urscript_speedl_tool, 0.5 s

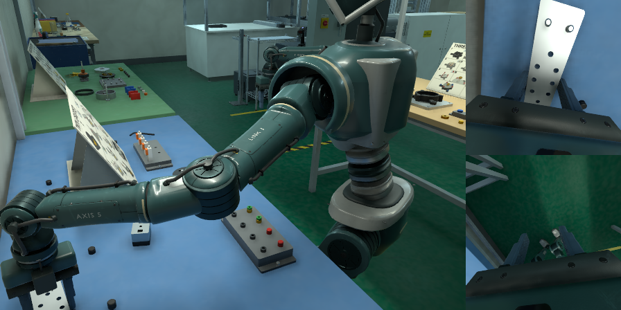R 154 450 1495, -1 100 0, 94 1 35, 58. L -331 542 496, 0 100 -1, 83 1 56, 56. Base. Camera 556, 0 42 91, 100 -1 0

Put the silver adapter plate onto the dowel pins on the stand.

speedl(in_tool([0.000, 0.000, 0.000, 0.00, 0.00, 0.00]), a=5) # right
rq_move(119) # right
speedl(in_tool([0.007, 0.015, -0.128, 0.00, 0.00, 0.00]), a=5) # left
rq_move(148) # left
set_base([0.000, 0.000, 0.000])
